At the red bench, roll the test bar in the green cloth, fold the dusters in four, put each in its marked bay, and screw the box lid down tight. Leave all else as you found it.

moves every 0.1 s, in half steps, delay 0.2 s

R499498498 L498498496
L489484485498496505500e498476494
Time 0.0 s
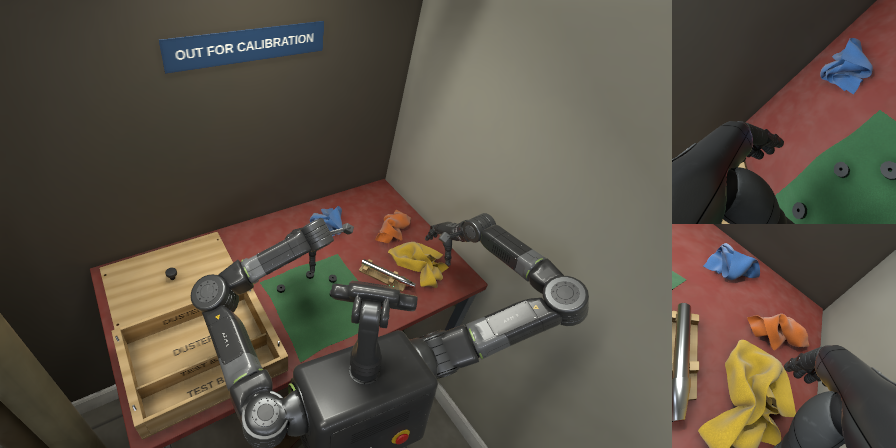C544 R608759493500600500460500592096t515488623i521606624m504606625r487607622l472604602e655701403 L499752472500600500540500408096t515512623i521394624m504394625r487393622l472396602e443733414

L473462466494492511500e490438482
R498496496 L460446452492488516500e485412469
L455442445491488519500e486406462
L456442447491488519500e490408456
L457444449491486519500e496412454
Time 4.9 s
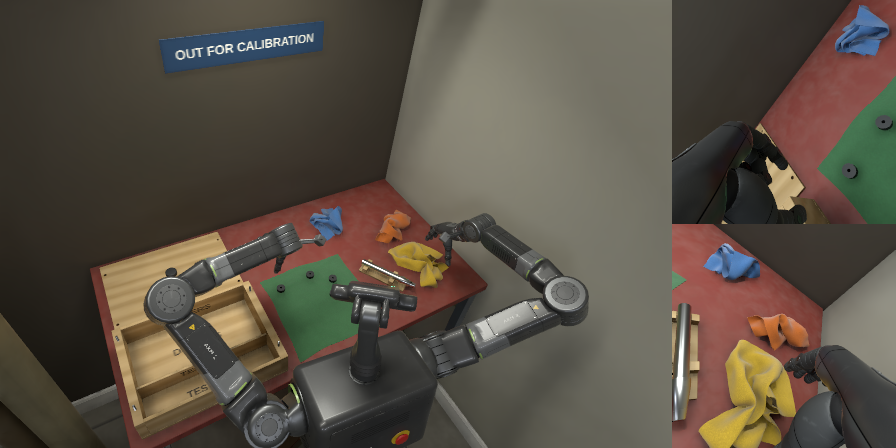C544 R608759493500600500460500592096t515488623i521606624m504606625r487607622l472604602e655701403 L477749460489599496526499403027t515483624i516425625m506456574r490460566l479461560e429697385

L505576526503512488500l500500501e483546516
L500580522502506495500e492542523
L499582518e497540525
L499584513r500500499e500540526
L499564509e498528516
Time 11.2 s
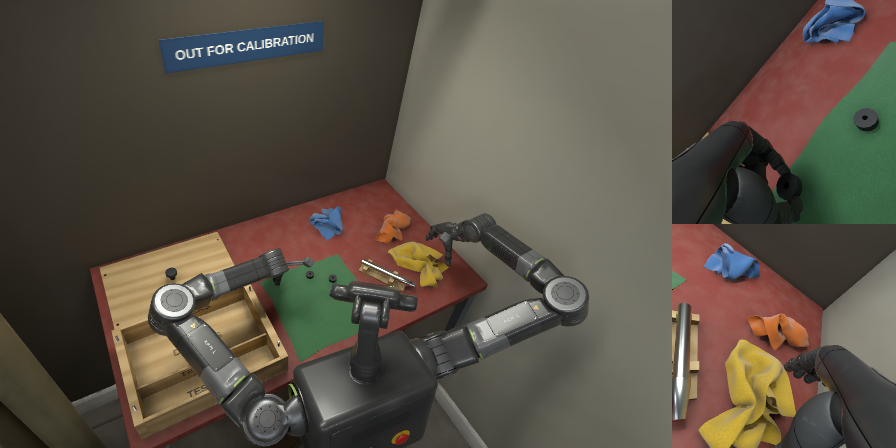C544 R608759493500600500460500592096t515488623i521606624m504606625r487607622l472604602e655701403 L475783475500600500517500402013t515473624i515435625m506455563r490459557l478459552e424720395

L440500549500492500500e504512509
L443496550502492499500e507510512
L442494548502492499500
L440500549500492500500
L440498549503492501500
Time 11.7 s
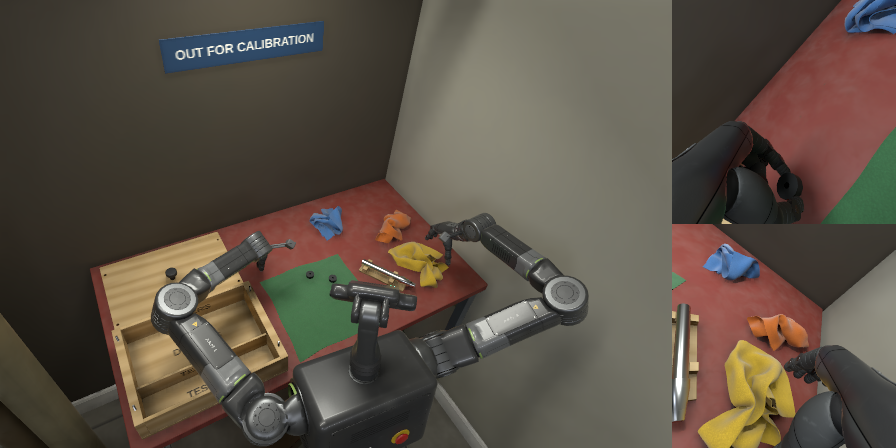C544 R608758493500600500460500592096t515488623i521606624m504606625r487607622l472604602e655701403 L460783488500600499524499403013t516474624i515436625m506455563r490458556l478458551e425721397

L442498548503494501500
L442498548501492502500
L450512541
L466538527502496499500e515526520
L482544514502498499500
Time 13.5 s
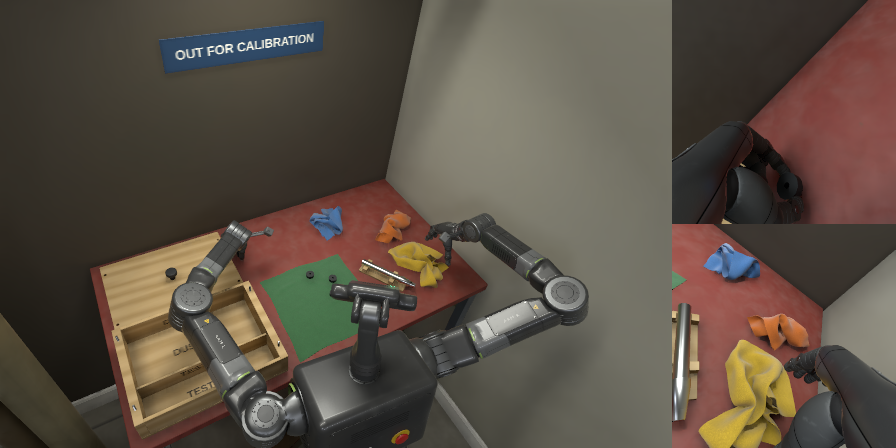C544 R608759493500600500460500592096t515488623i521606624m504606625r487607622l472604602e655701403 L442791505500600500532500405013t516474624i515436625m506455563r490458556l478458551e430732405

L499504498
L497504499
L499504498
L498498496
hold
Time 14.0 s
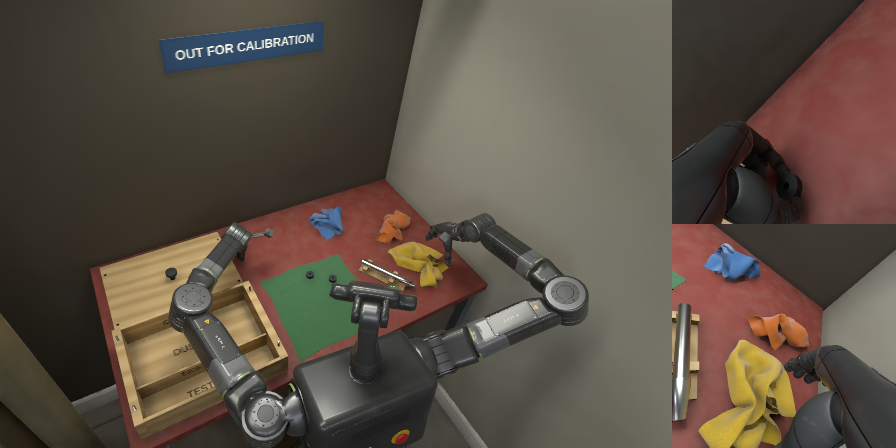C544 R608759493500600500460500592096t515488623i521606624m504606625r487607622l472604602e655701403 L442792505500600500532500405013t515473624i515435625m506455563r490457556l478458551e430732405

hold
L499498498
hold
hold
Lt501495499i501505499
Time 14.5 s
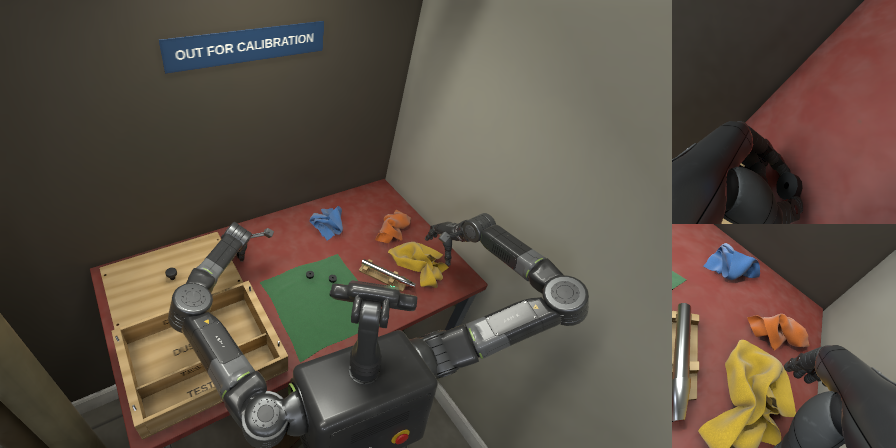C544 R608759493500600500460500592096t515488623i521606624m504606625r487607622l472604602e655701403 L442792505500600500532500405013t515473624i515435625m506455563r490457556l478458551e430732405

Lt500499500i500501500
Lt500501500i500499500
Lt500502500i500498500
Lt500502500i500498500
Lt500503500i500497500
Lt500507500i500492500m500501504r500501502l500501503
Li500491500m500502507r500502506
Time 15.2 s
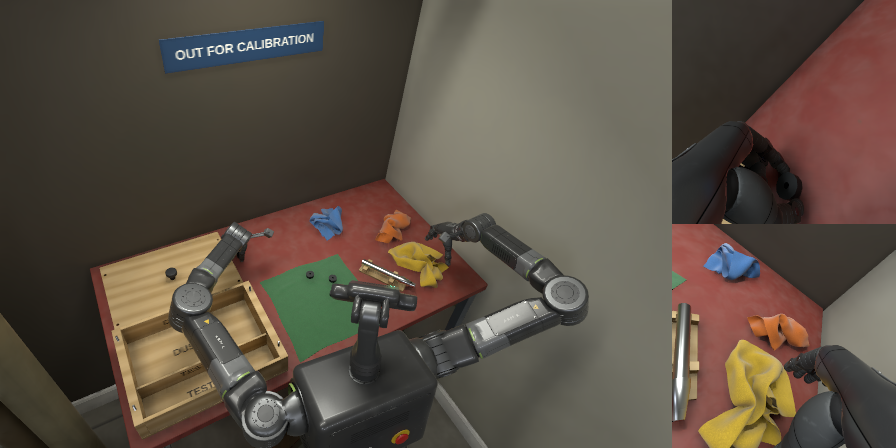C544 R608759493500600500460500592096t515488623i521606624m504606625r487607622l472604602e655701403 L442792505500600500532500405017t515476624i515433625m506455563r490457556l478458551e430732405

Li500494500m500502507r500501505l501502506
Lm500500506r500501503l500501503
Lm500499504r500500502l500500503
Lm500499503r500500502l500500502
Lr500500502
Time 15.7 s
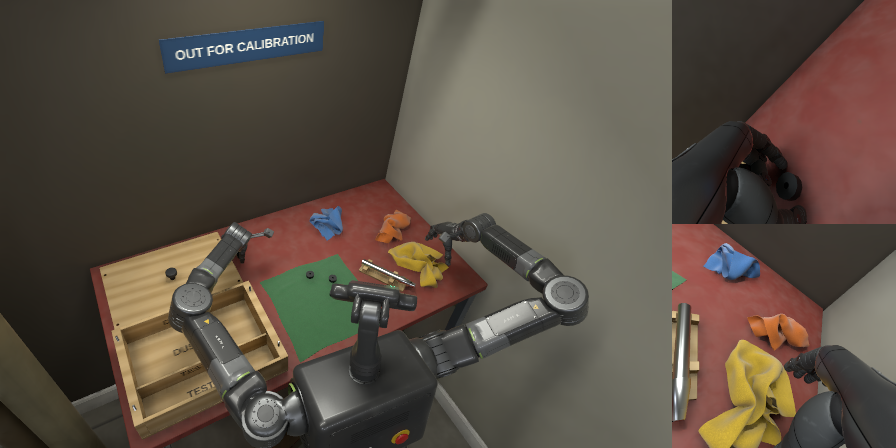C544 R608759493500600500460500592096t515488623i521606624m504606625r487607622l472604602e655701403 L442792505500600500532500405027t515483624i515424625m506457572r490459562l478460556e430732405

Lr500500502
Lr500500502l501500501
hold
Lr500501501
Lr500501501l500501501
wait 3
L499496498
hold
L501496497
hold
hold
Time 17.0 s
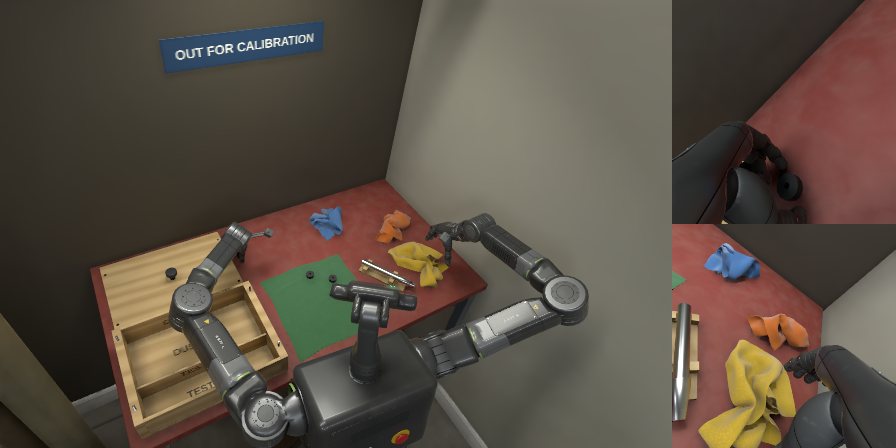C544 R608759493500600500460500592096t515488623i521606624m504606625r487607622l472604602e655701403 L442792505500600500532500405028t515483624i515424625m506456574r490460566l479461560e430732405

hold
L504462494
L516432491
L543438484500504500500
L572474476500506500500
L588492472500508500500e510476502
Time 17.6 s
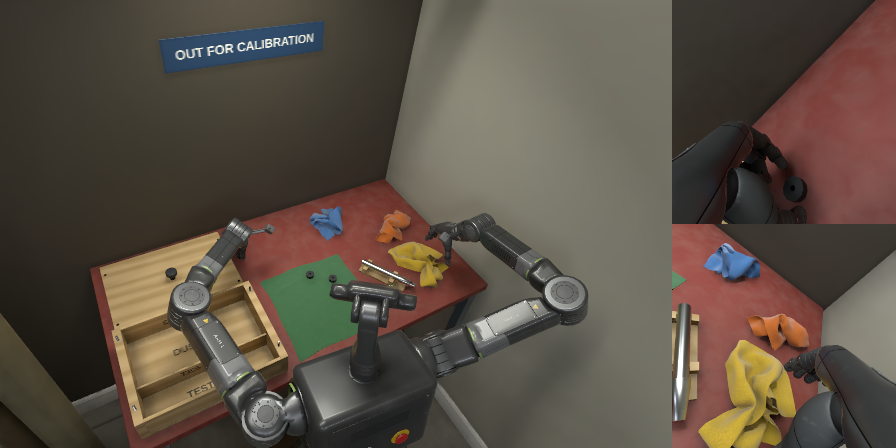C544 R608759493500600500460500592096t515488623i521606624m504606625r487607622l472604602e655701403 L443785504500600500532500405028t515483624i515424625m506456574r490460566l479461560e430729404

L591496473500508500500
L588498472500508500500
L590498471500506500500
L590496471500506500500
L591496473499508498500e529484518
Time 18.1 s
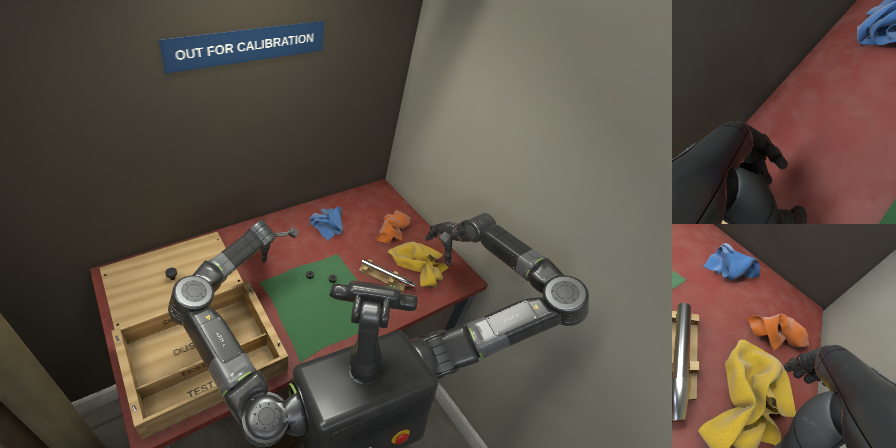C544 R608759493500600500460500592096t515488623i521606624m504606625r487607622l472604602e655701403 L464782498500600500526500403028t515483624i515424625m506456574r490460566l479461560e432723405

L591498473499508498500e535482520
L588498472500508500500
L588498472500508500500
L586502472500508500500
L569524478
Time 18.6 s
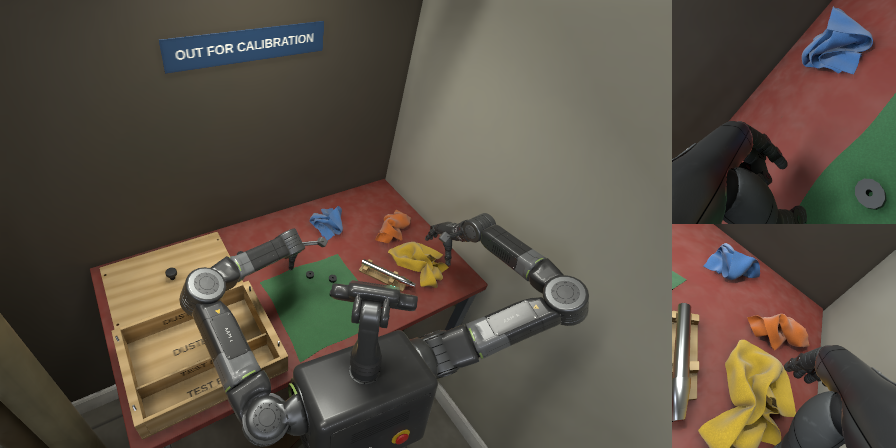C544 R608759493500600500460500592096t515488623i521606624m504606625r487607622l472604602e655701403 L488782491500600500520500402028t515483624i515424625m506456574r490460566l479461560e439720409

L548546484500504500500
L522544491e514518513
L505528496e507508506
L499514498
L498508496
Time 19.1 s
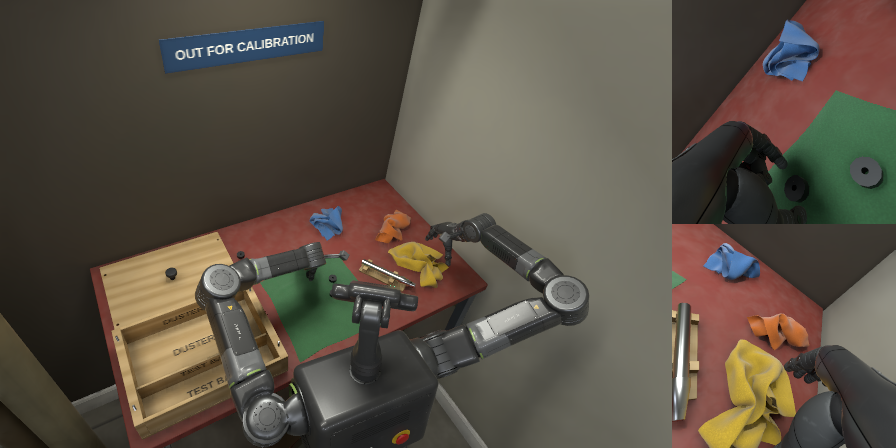C544 R608759493500600500460500592096t515488623i521606624m504606625r487607622l472604602e655701403 L504789487499600500515500401028t515483624i515424625m506456574r490460566l479461560e446722414

L498504496
hold
L499498498
hold
hold
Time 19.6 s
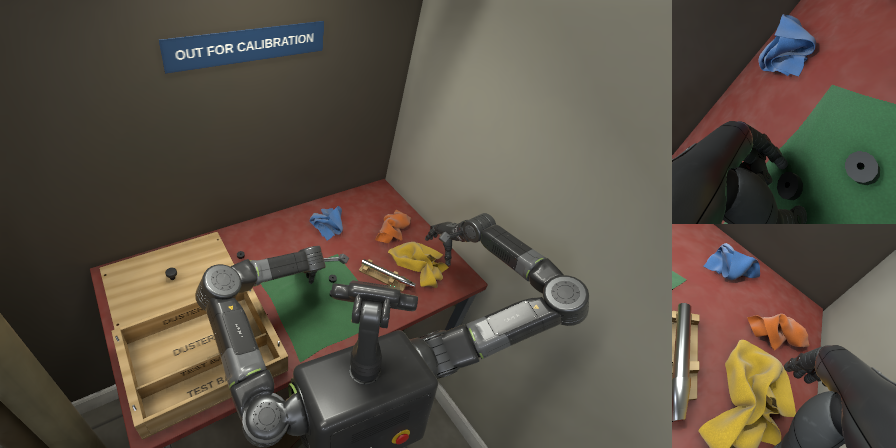C544 R608759493500600500460500592096t515488623i521606624m504606625r487607622l472604602e655701403 L503792487499600500515500401028t515483624i515424625m506456574r490460566l479461560e446723414

Lt500494500i500505500
Lt500489500i500511500
Lt500488500i500512500
Lt500496499i500504499
Lt500500499i500501500
Lt500497499i500504499
Lt501492499i501509499m500500498r500499498l500499498
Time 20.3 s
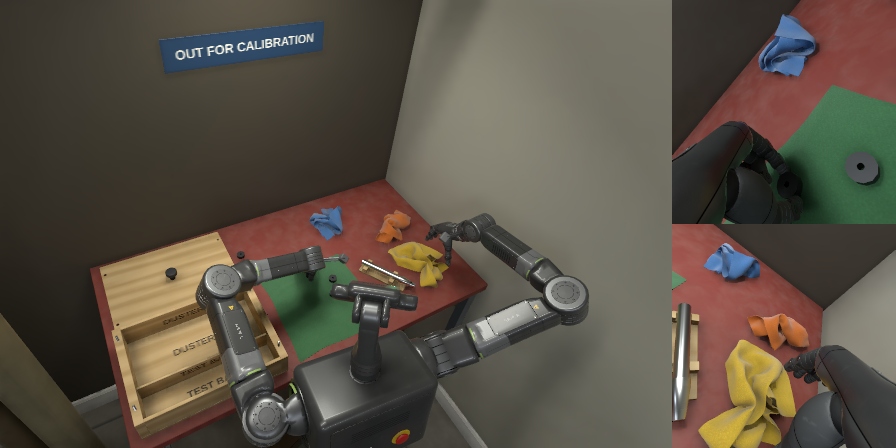C544 R608759493500600500460500592096t515488623i521606624m504606625r487607622l472604602e655701403 L503792487500600500515500401013t515473624i515434625m506456574r490460566l479461560e446723414

Lt501489498i502512497m500500497r500500497l501500497
Lm500500497r500500497l501499497
Lt501489497i501511497m500500497r500500497l501499497
Lm500500497r500500497
Lm500500497r500500497l500500498
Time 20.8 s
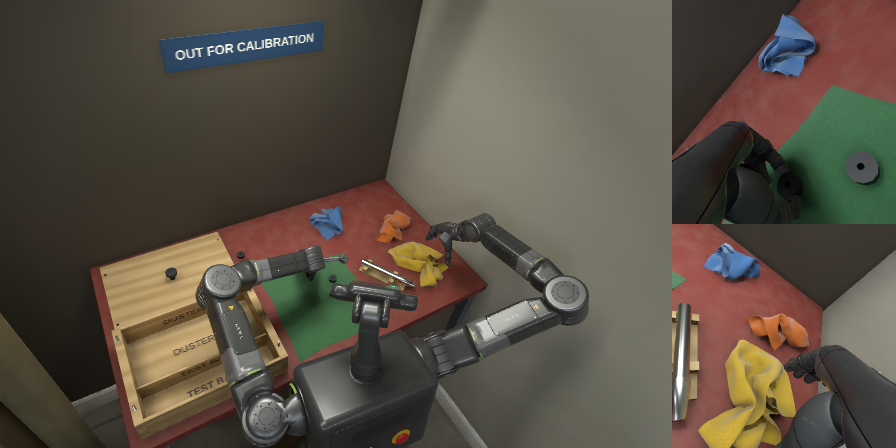C544 R608759493500600500460500592096t515488623i521606624m504606625r487607622l472604602e655701403 L503792487499600500515500401011t515472624i516436625m506456571r490460563l479461557e446723414

Lm500500497r500500497l500500498
hold
Lm500500497r500499497l500499498
L497492499
L492462497m500500497l500499498
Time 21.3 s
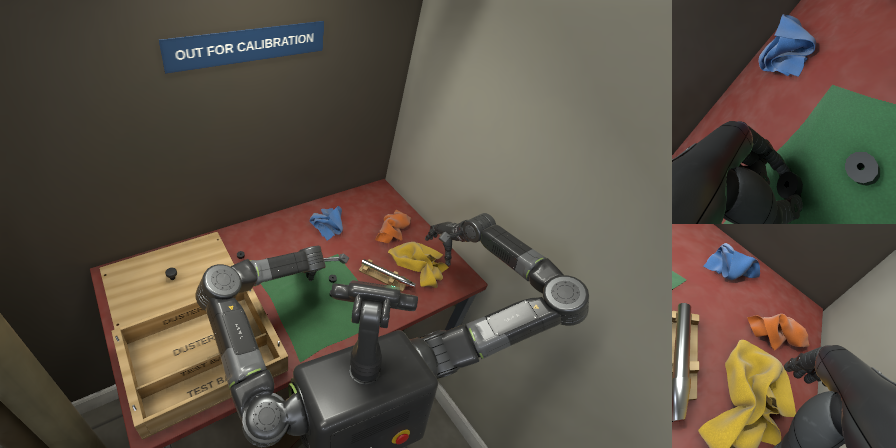C544 R608759493500600500460500592096t515488623i521606624m504606625r487607622l472604602e655701403 L503792487500600500515500401011t515472624i515436625m507456567r490460559l479460553e446723414

L480434498m500499498r499499499
L451442501500496500500
L424472504499494498500e459486470
L408492504499494498500r500498499
L403496506500494500500
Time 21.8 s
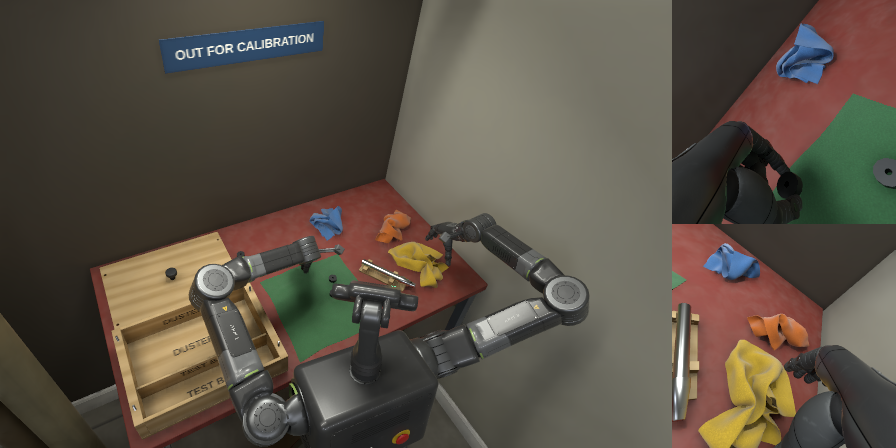C544 R608759493500600500460500592096t515488623i521606624m504606625r487607622l472604602e655701403 L497782487500600500517500401011t515472624i515436625m507455563r490458556l478458551e443719411

L405498505500494500500
L406498505502494499500
L406498505502494499500e463506470
L406498503500494500500
L406498503500494500500
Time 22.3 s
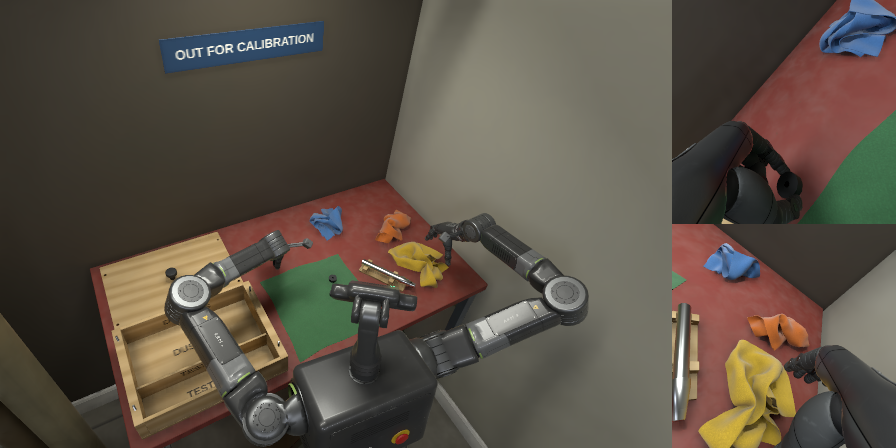C544 R608759493500600500460500592096t515488623i521606624m504606625r487607622l472604602e655701403 L472782489501600500522500402011t515472624i515436625m507455563r490457556l478458551e431721402

L410502503500494500500
L430528503
L457552501501498502500e490524496
L478548500501498502500
L493524499
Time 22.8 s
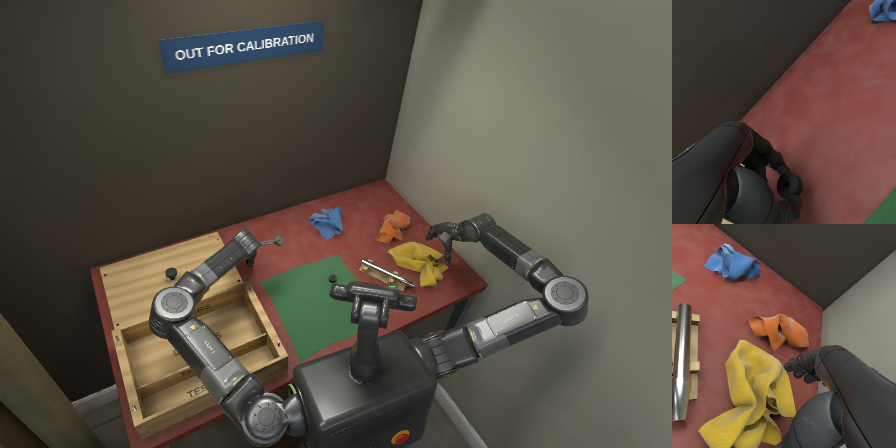C544 R608759493500600500460500592096t515488623i521606624m504606625r487607622l472604602e655701403 L451786490501600500526500403011t515472624i515436625m507455563r490457556l478458551e423724396

hold
hold
hold
L499500498
L499502498
L499504498
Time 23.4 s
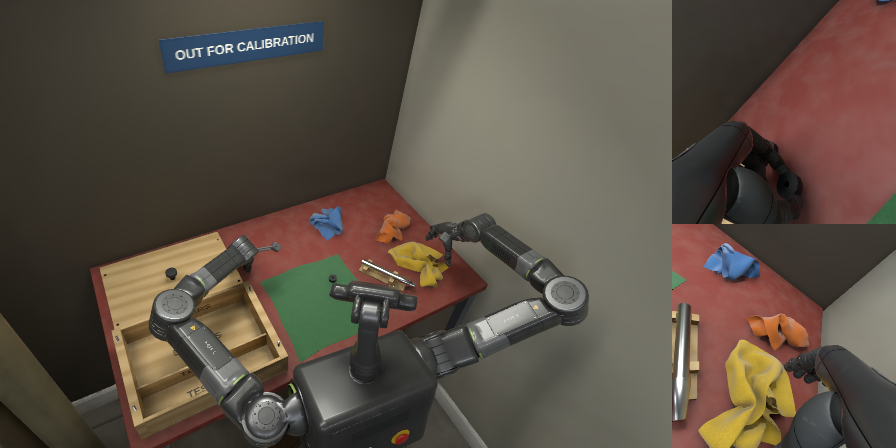C544 R608759493500600500460500592096t515488623i521606624m504606625r487607622l472604602e655701403 L450791491500600500527500404011t515472624i515436625m507455563r490457556l478458551e423727396

L499504498
L499504498
L501504497
L499498498
hold
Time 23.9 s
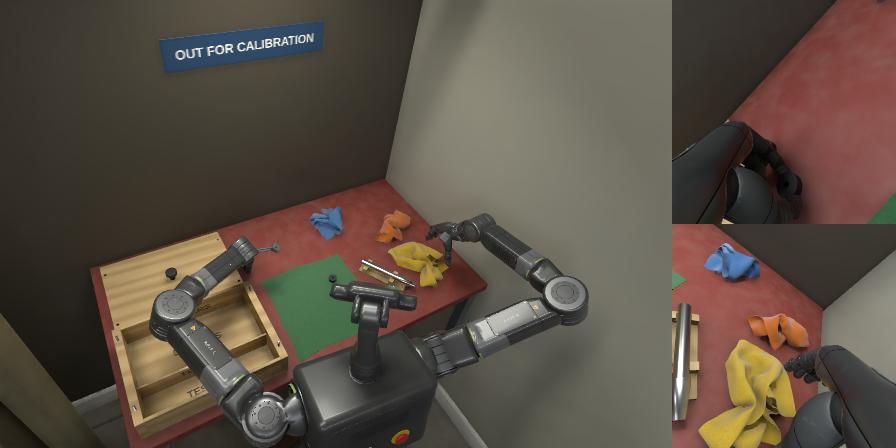C544 R608759493500600500460500592096t515488623i521606624m504606625r487607622l472604602e655701403 L450792491500600500527500404011t515472624i515436625m507455563r490457556l478458551e423728396

hold
hold
hold
hold
L498498496t500494499i501506499
Lt500499500i500501500
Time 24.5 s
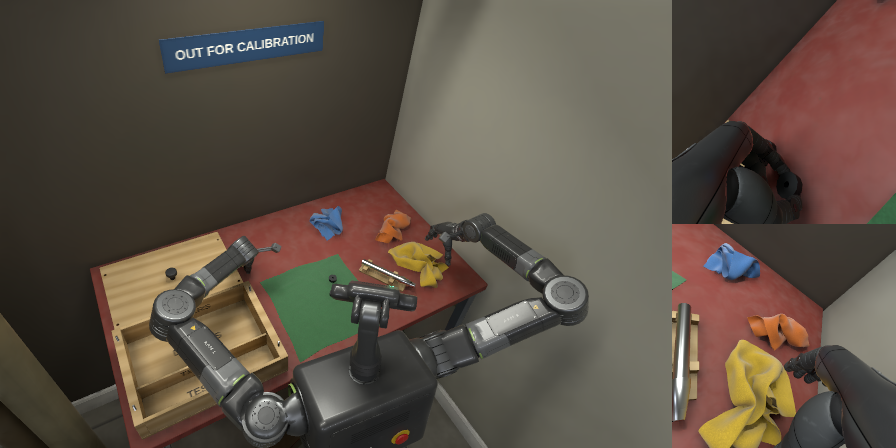C544 R608759493500600500460500592096t515488623i521606624m504606625r487607622l472604602e655701403 L450792491500600500527500404011t515472624i515436625m507455563r490457556l478458551e423728396

Lt500501500i500499500
L499498498t500502500i500499500
Lt500502500i500498500
Lt500503500i500498500
Lt500508500i500492500m500501504r500501502l500501502
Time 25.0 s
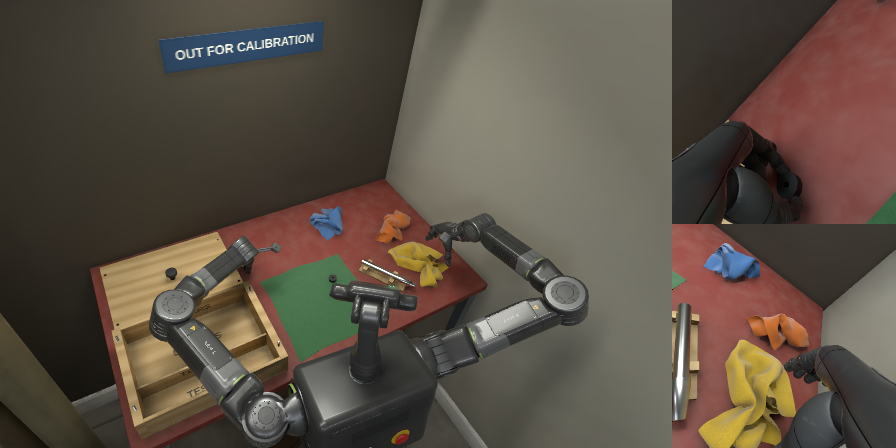C544 R608759493500600500460500592096t515488623i521606624m504606625r487607622l472604602e655701403 L450792491500600500527500404014t515473624i515434626m507455563r490457556l478458551e422728396

Li500491500m500500506r500502506l500502505
Lm500500506r500501504l500501504
Lt500503500m499500506r500503504
Lm499501505r500502504l500500502
Lm500501504
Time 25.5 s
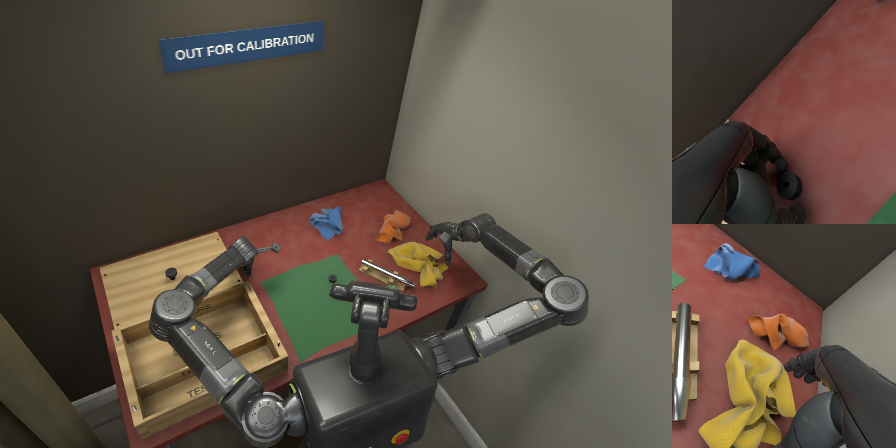C544 R608759493500600500460500592096t515488623i521606624m504606625r487607622l472604602e655701403 L450792491500600500527500404026t515481624i515424626m507455569r490458560l478460555e423728396

Lm500500502
Lr500500502l501500502
hold
Lr500499501
Lr500499501l500500501
Ll500501501
hold
L501494497
L505466496
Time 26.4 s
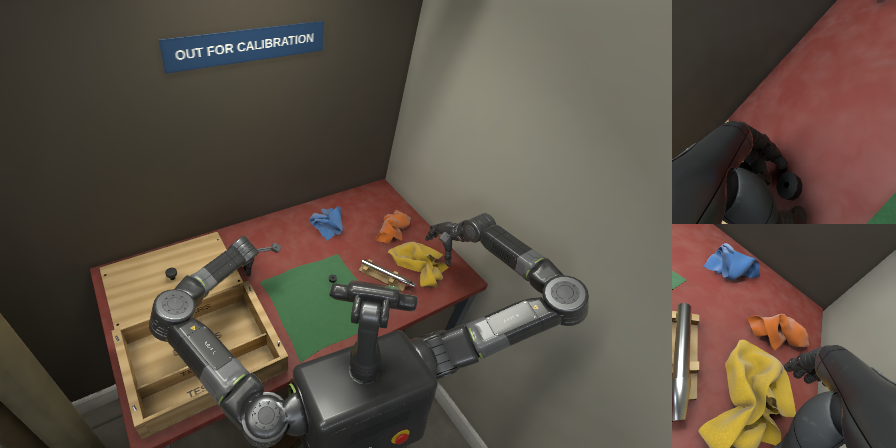C544 R608759493500600500460500592096t515488623i521606624m504606625r487607622l472604602e655701403 L450792491500600500527500404028t515483624i515423626m506456574r490460566l478461559e423728396

L516434496
L543440495500504500500
L572468491500508500500e522476517
L589492489499508498500e526482521
L593496489500508500500
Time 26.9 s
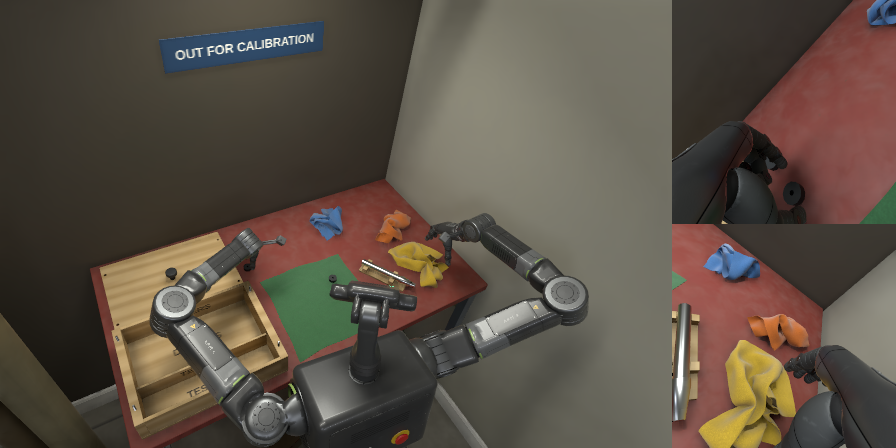C544 R608758493500600500460500592096t515488623i521606624m504606625r487607622l472604602e655701403 L456782490500600500525500403028t515483624i515423626m506456574r490460566l478461559e424724396

L593496489500508500500
L590498488500508500500
L591498490500508500500e542490532
L593498489500508500500e546488533
L592496487500508500500e545492531
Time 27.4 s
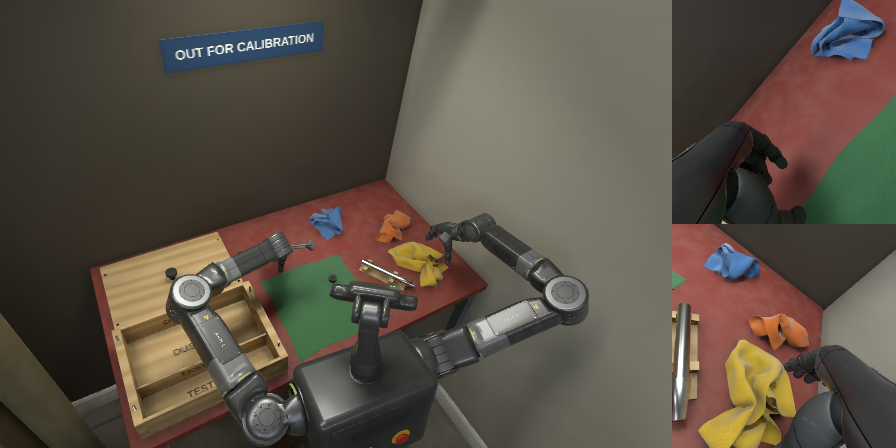C544 R608759493500600500460500592096t515488623i521606624m504606625r487607622l472604602e655701403 L480782488500600500518500402028t515483624i515423626m506456574r490460566l478461559e431721403

L592494487501508497500e550490531
L590498488499506498500e553496532
L591498490500506500500e559494532
L593496489500508500500
L589498489502508499500
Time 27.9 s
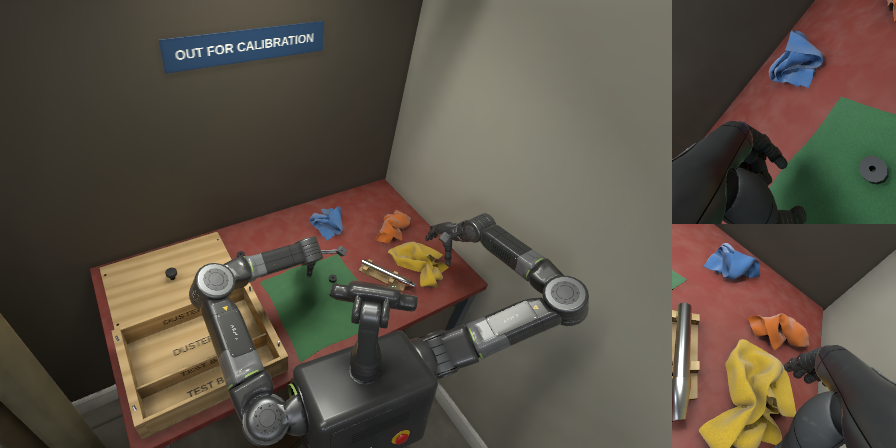C544 R608759493500600500460500592096t515488623i521606624m504606625r487607622l472604602e655701403 L504782485500600500512500401028t515483624i515423626m506456574r490460566l478461559e444718411

L572522489500506500500
L550546494500504500500
L524546496
L509530496
L498514496
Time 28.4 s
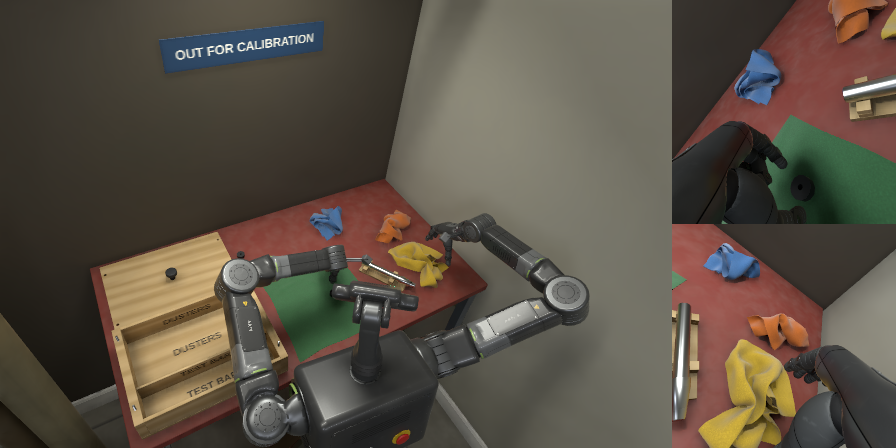C544 R608759493500600500460500592096t515488623i521606624m504606625r487607622l472604602e655701403 L523788484500600499506499400028t515483624i515423626m506456574r490460566l478461559e457721418

L498508496
L499504498
hold
hold
hold
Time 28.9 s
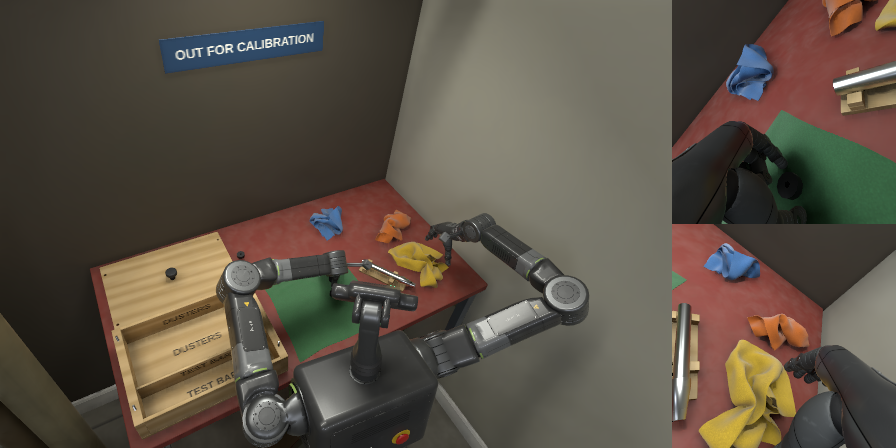C544 R608759493500600500460500592096t515488623i521606624m504606625r487607622l472604602e655701403 L523791484500600500506500400028t515483624i515423626m506456574r490460566l478461559e458724419

Lt500495500i500506500
Lt500490500i500512500
Lt500489500i500512500
Lt500491500i500507499
Lt500497500i500504499
Lt501499499i501506498r500500499
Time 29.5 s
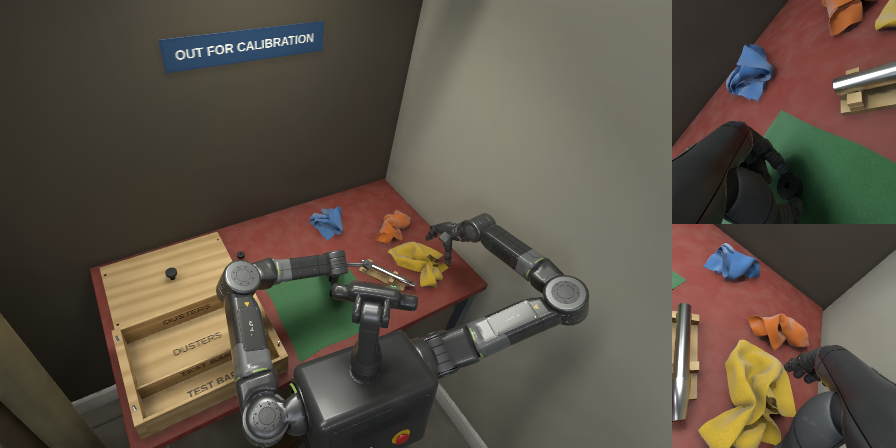C544 R608759493500600500460500592096t515488623i521606624m504606625r487607622l472604602e655701403 L523791484500600500506500400014t515474624i515434626m506456574r490460566l478461559e458724419

Lt501495498i501510498m500500498r500500497l500500498
Lt502490497i502513497m500500497l501500497
Lt501489497i501510497m500500497r500500497
Lt501488497i501510497m500500497r500500497l501499497
Lm500500497r500500497
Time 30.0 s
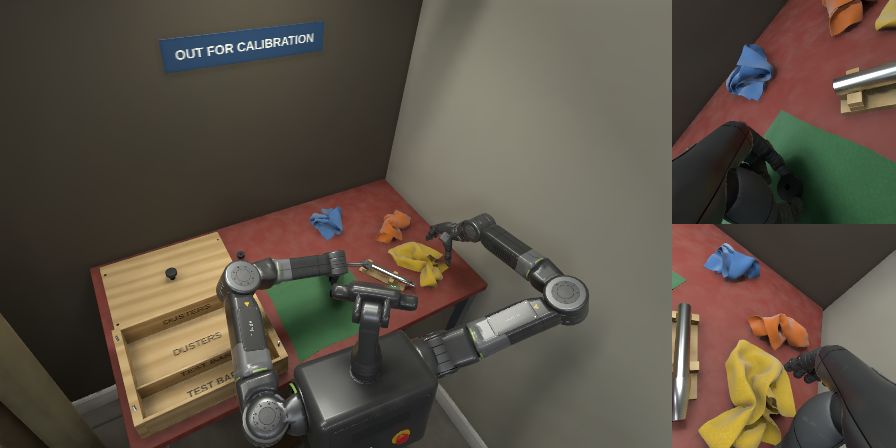C544 R608759493500600500460500592096t515488623i521606624m504606625r487607622l472604602e655701403 L523791484500600500506500400012t515474624i515437625m506456572r490460564l479461557e458724419

Lm500500497r500500497l500499498
Lm500500497r500500497l500500498
hold
Lm500500497r500499497l500499498
L498494496
L493466499t502489498m500500497l500499498e500476494
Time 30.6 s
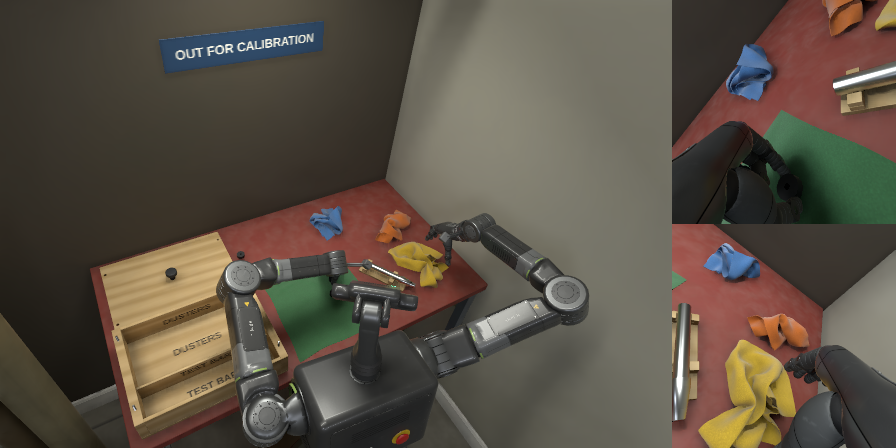C544 R608759493500600500460500592096t515488623i521606624m504606625r487607622l472604602e655701403 L523791484500600500506500400012t514474624i515437625m506456567r490460559l479460553e458724419

L484436504m500499498r499499499l500499499
L461440514502498499500
L435468525500494500500
L419490534500494500500m500500499r500498499
L415496536500494500500e466506486
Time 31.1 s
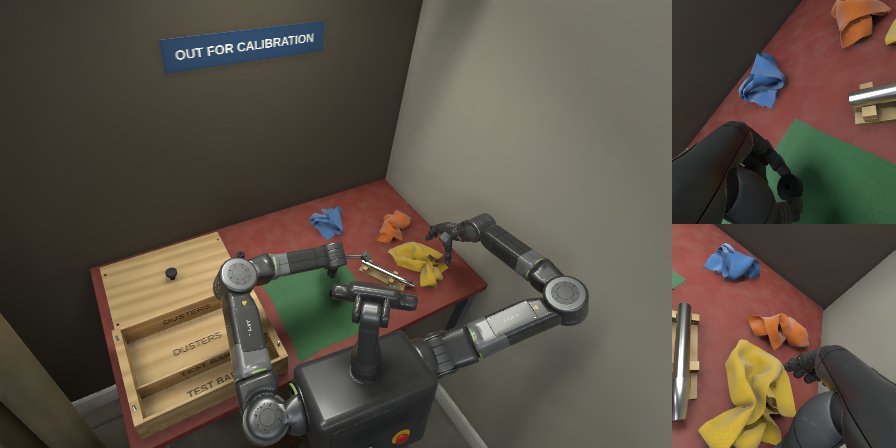C544 R608759493500600500460500592096t515488623i521606624m504606625r487607622l472604602e655701403 L520782485500600500507500400013t515474624i515437625m506455563r490458556l478458551e455719417

L415498536500494500500e468506485
L415498536500492500500
L414498534500492500500
L414498534502492499500
L415498536503494501500
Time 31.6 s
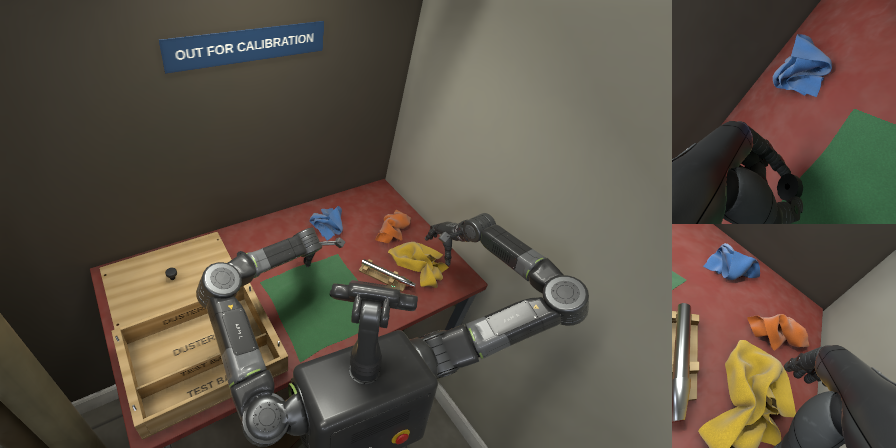C544 R608759493500600500460500592096t515488623i521606624m504606625r487607622l472604602e655701403 L498781495500600500513500401013t515474624i515437625m506455562r490457556l478458551e446721413

L417498535501494502500
L417496535500494500500e492508497
L416498533500492500500
L416498533502492499500
L417498535502494499500
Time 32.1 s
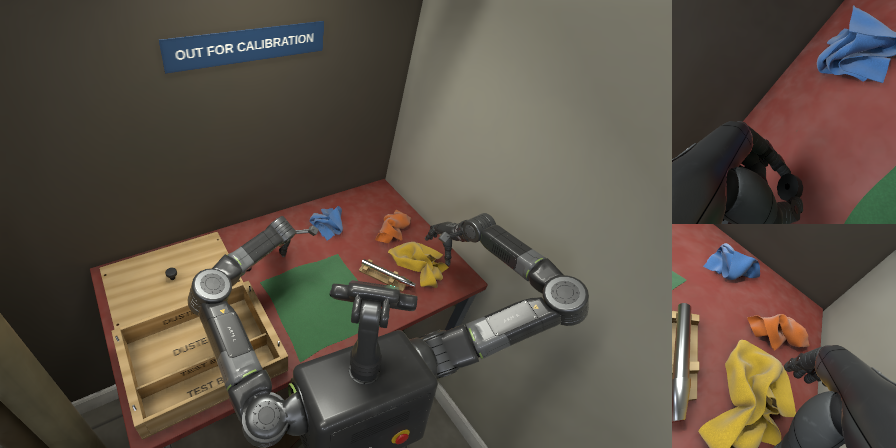C544 R608759493500600500460500592096t515488623i521606624m504606625r487607622l472604602e655701403 L477782504500600500519500402013t515474624i515437625m506455562r490457556l478458551e441725411

L415496536501494502500
L418502532501494502500
L437524525502494499500
L459550515502496499500
L482548508
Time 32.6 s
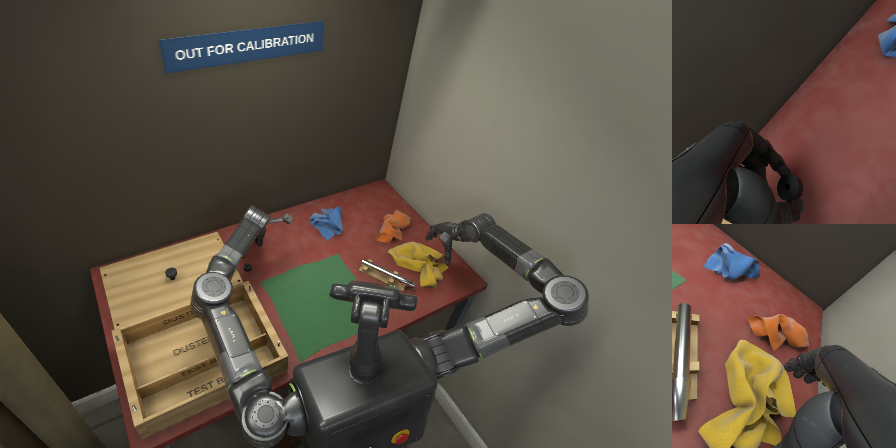C544 R608759493500600500460500592096t515488623i521606624m504606625r487607622l472604602e655701403 L455782514500600500524500403013t515474624i515437625m506455562r490457556l478458551e442730413

L494526500
L499506498
L498500496
hold
hold
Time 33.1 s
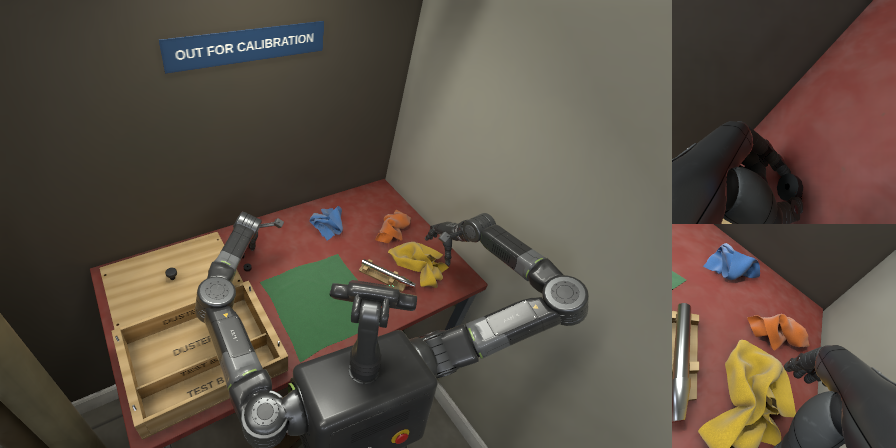C544 R608759493500600500460500592096t515488623i521606624m504606625r487607622l472604602e655701403 L450791517501600500526500403013t515474624i515437625m506455562r490457556l478458551e443737414

L499500498
L499500498
L499502498
L499502498
L501504497
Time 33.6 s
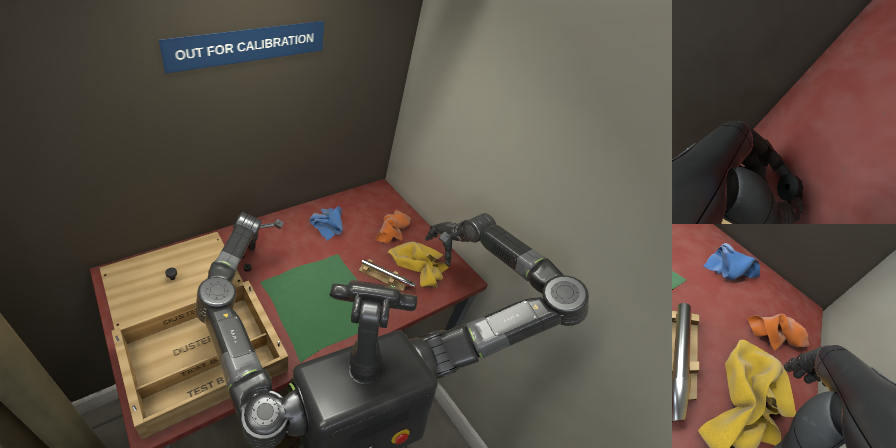C544 R608759493500600500460500592096t515488623i521606624m504606625r487607622l472604602e655701403 L450791517500600500526500403013t515474624i515437625m506455562r490457556l478458551e443737415

L500504496
L499498498
hold
L499498498
hold
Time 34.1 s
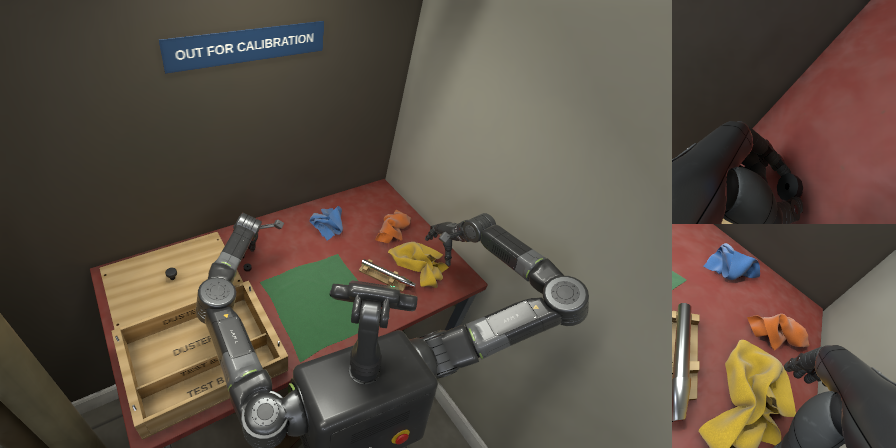C544 R608759493500600500460500592096t515488623i521606624m504606625r487607622l472604602e655701403 L450792517500600500526500403012t515473624i515437625m506455562r490457556l478458551e443738415

hold
hold
Lt501489497i502509498
Lt501495499i501505499
Lt500501500i500501500
L498496496i499500499
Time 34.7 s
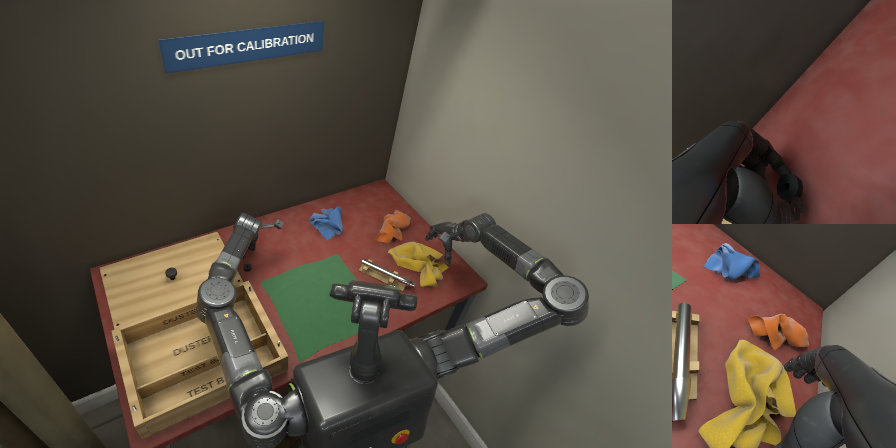C544 R608759493500600500460500592096t515488623i521606624m504606625r487607622l472604602e655701403 L450792517500600500526500403012t515473624i515436625m506455562r490457556l478458551e443738415

Lt500502500i500499500
Lt500502500i500498500
Lt500503500i500497500
Lt501508500i500490500m500501505r500501502l500500502
Lt501506500m500502507r500502506l501502505
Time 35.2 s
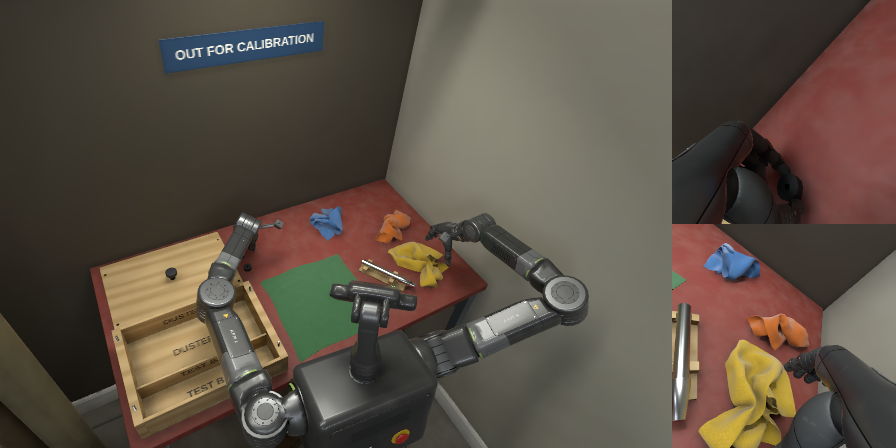C544 R608759493500600500460500592096t515488623i521606624m504606625r487607622l472604602e655701403 L450792517500600500526500403017t515476624i515434625m506455562r490457556l478458551e443737415

Lt500504500i500493500m500502508r500502504l500501503
Lm500500506r500502506l501502505
Lm500499505r500501505l500501504
hold
Lr500500502l500500502
